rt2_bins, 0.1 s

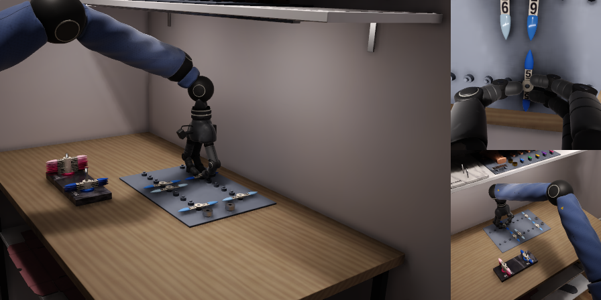R 775 -845 16, -3 -5 -100, 61 79 -6, 10, tips 0 -17 158, 15 16 160, -15 16 160. Base. Camera -592 -1293 534, 92 26 -29, 28 -96 3

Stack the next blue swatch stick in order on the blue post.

0 128 128 128 128 128 128 255 128 129 128 128 128 128 128 128 128 128 128 128
